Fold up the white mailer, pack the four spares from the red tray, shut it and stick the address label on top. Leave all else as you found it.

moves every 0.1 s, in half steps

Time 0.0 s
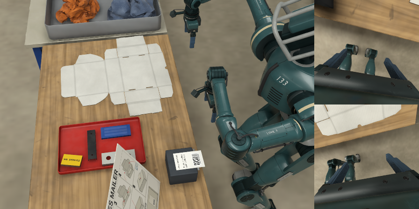C551 R544790592500600500485500599110e610734628 L563803492500600500484500599110e573759419

hold
R500494500 L500494500
R500480500e500482500 L500480500e500482500
R500464500e500464500 L500464500e500464500
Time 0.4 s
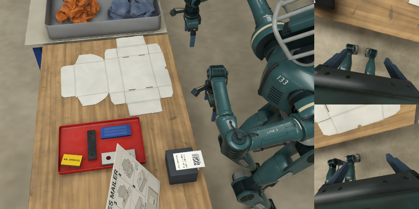C551 R544787592500600500485500599110e610732628 L563800492500600500484500599110e573757419

R500458500e500456500 L500458500e500456500
R500464500e500460500 L500464500e500460500
R500476500e500474500 L500476500e500474500
hold
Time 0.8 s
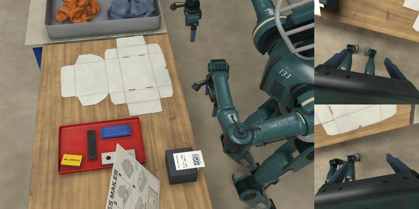C551 R544780592500600500485500599110e610724628 L563794492500600500484500599110e573749419

hold
hold
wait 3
R501502502500502500500
R503504503498504501500
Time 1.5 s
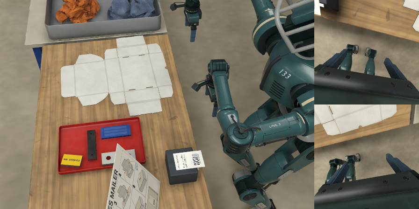C551 R544780592500600500485500599110e610725628 L563794492500600500484500599110e573749419

R504506505498504501500e508508506
R504510505496506501500e509506505
R505512503496508501500e511512507
R505516503496510501500e513522510
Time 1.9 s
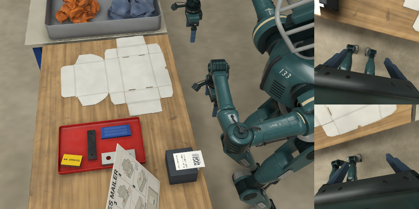C551 R545782593499600498490502599110e612727629 L563794492500600500484500599110e573749419

R507518502494512502500e513524510
R507520499493512501500e513526510
R506522495491510502500e509530508
R505526491491510502500e509534508
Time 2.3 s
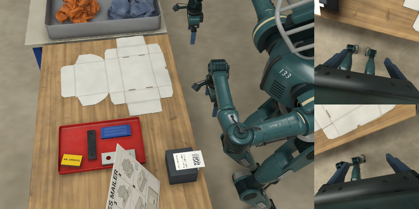C551 R547787593498600493498507600110e615733631 L563794492500600500484500599110e573749419

R504526483490510500500e506534508
R504528476490510500500e499538506
R500530469488510502500e497544505
R498528463488508502500e493542504
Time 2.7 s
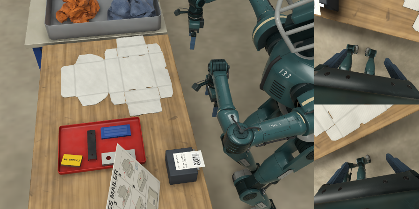C551 R547793588496599486505515599110e615741632 L563794492500600500484500599110e573749419

R497526453488504502500e483540501
R495524447488502502500
R494522440488500502500e473540496
R495520434490500500500e465540493
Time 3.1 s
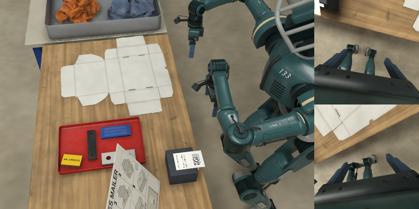C551 R546798577494597477507523597110e611750632 L563794492500600500484500599110e573749419

R494514430493498501500e461530491
R494510427495494504500e456518487
R494506427495492504500e457514486
R497502427497492505500e455510483
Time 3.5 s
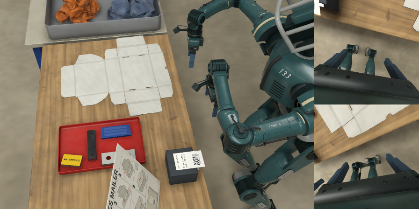C551 R545800562494596473503527596110e602755629 L563794492500600500484500599110e573749419

R499500430499492506500e453498481
R500498435502492506500e451490478
R503494441505492506500e452486477
R503494448506490508500e455478477
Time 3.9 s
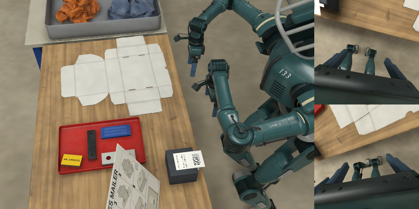C551 R545800548491596474496525597110e592753624 L563794492500600500484500599110e573749419

R504494455506490508500e459470479 L500500500
R503494463509492508500e461470478
R504494471511494507500e466466478 Le499496498
R504496476510496509500e471462475
